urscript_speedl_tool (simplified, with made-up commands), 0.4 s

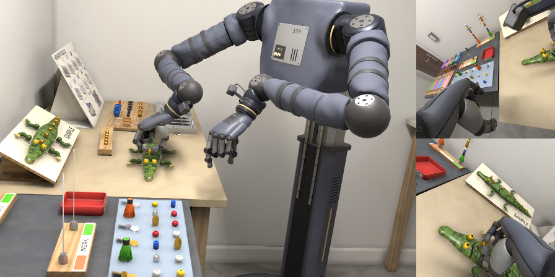R -137 479 1366, -4 100 0, -100 -4 -8, 2, tips 17 34 106, 19 58 107, 6 44 65, -10 42 57, -22 41 52. L 70 424 1189, 0 100 0, 81 0 59, 34, tips 15 -13 124, 15 -80 125, 6 -43 74, -10 -41 66, -21 -39 60. Base. Camera 527, 3 29 96, 100 -9 0

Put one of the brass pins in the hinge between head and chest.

right: speedl(in_tool([0.007, -0.012, 0.037, -0.04, 0.00, 0.00]), a=5)
right: rq_move(255)
right: set_thumb([0.000, 0.000, 0.000])
right: set_index([0.000, 0.000, 0.000])
right: set_middle([0.000, 0.000, 0.000])
right: set_ring([0.000, 0.000, 0.000])
right: set_little([0.000, 0.000, 0.000])
left: speedl(in_tool([0.000, 0.000, 0.000, 0.00, 0.00, 0.00]), a=5)
left: rq_move(165)
left: set_thumb([0.000, 0.000, 0.000])
left: set_index([0.000, 0.000, 0.000])
left: set_middle([0.000, 0.000, 0.000])
left: set_ring([0.000, 0.000, 0.000])
left: set_little([0.000, 0.000, 0.000])
set_base([0.000, 0.000, 0.000])
